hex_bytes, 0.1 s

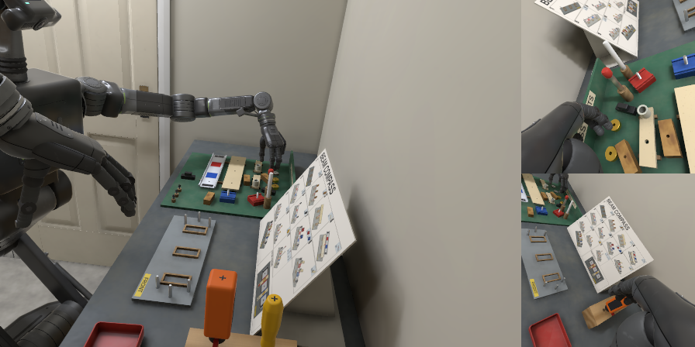R -213 266 395, 0 100 0, 84 0 54, 96, tips 15 -12 123, 21 106 124, 4 106 125, -13 107 122, -28 104 102. L 82 513 1175, -1 100 0, -48 0 88, 67, tips 15 -6 124, 24 -87 126, 6 -88 125, -10 -40 66, -21 -39 60. Base. Camera 593, 5 43 90, 99 -11 0

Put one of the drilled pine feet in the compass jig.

8008008008008008000008008008008008008008008008008008008008008008008008008008008008004D1800800800800800800800800800800800800800800800800800800
